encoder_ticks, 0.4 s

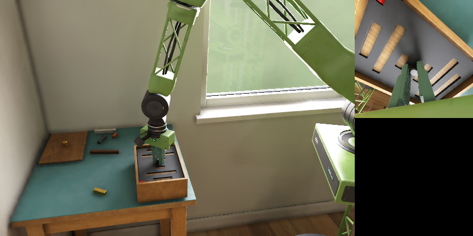R joints -10 44 119 0 17 -62, 739 117 64, 0 0 -100, 95 -32 0, 15. Torso joints 669. Base. Camera 494 939 681, 19 -87 -45, -98 -21 0
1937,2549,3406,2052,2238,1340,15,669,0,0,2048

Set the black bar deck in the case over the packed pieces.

1937,2557,3407,2052,2229,1340,0,669,0,0,2048
